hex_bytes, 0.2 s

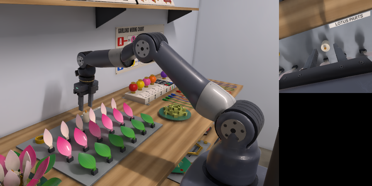R -235 438 998, -8 100 5, 54 0 84, 48. Base. Camera 525, 1 34 94, 100 -4 0

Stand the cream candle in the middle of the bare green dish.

7DF7FA91780080080090B800800800
